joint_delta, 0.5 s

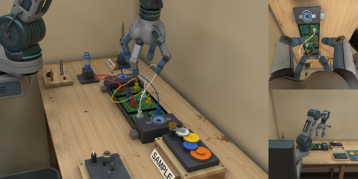R joints 50 -11 24 86 -41 74 -134, 513 -285 998, 1 22 -97, -70 70 15, 79, tips 0 -49 157, 49 0 158, 0 49 157, -48 0 157. Torso joints 574. Base. Camera 181 -1133 1359, 30 84 -45, 94 -33 3

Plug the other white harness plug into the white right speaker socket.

R382670504384274593685501t500500500i501500500m500500500r500500500 T501 B500500500
